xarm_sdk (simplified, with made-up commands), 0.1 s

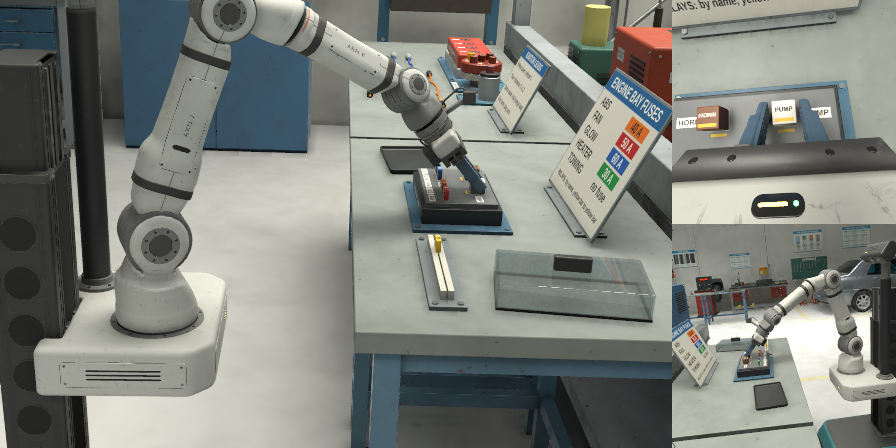R 645 148 70, 65 -2 -76, -4 -100 0, 35. Base. Camera 312 -1574 607, 4 94 -34, 100 -3 3
arm.set_servo_cartesian([645.1, 148.0, 69.8, -179.6, -40.4, -2.3])
arm.set_gripper_position(273)
base.move(0.0, 0.0, 0.0)

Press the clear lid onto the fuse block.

arm.set_servo_cartesian([645.2, 148.0, 77.6, -179.7, -40.5, -2.3])
